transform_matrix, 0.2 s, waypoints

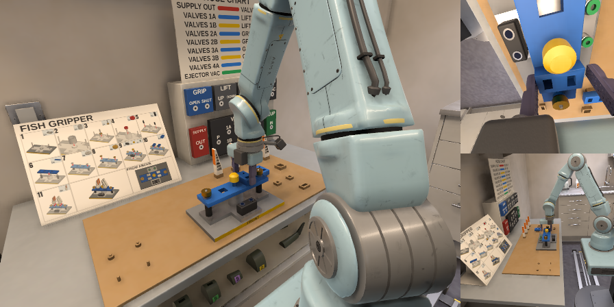R 414 -122 99, 0 0 -100, 100 0 0, 61. Base. Camera -29 252 410, 76 -53 -37, -59 -80 -6
matrix: -0.005 1.000 -0.002 0.414 1.000 0.005 -0.001 -0.122 -0.001 -0.002 -1.000 0.099; gripper: 0.061
base: 0.000 0.000 0.000

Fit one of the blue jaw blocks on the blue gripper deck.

matrix: -0.005 1.000 -0.001 0.413 1.000 0.005 -0.001 -0.121 -0.001 -0.001 -1.000 0.104
